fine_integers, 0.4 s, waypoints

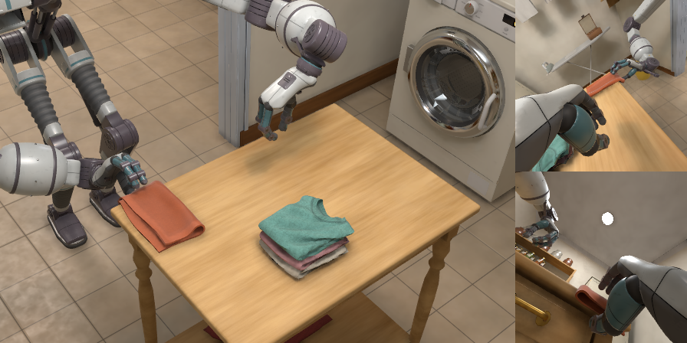R 748 -149 796, 100 1 -9, 9 1 100, 59, tips 21 18 153, 30 98 154, 6 98 155. L 886 178 939, 0 0 -100, -1 100 0, 20, tips 21 -38 153, 30 -79 154, 6 -79 154. Base. Camera 1979 -774 2073, -58 47 -66, 61 79 3
74850,-14942,79649,12650,12812,11661,5934,2114,1810,15328,2955,9773,15445,580,9794,15475,88631,17836,93947,86,-31389,-1,2048,2139,-3767,15308,2988,-7852,15411,593,-7858,15435,0,0,0

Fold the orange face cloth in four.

73935,-15019,81142,12711,12696,11674,5994,2132,1723,15328,2951,9795,15447,585,9802,15471,88639,17847,93932,87,-31389,-3,2073,2138,-3761,15374,2991,-7845,15413,595,-7838,15427,-10,9,0
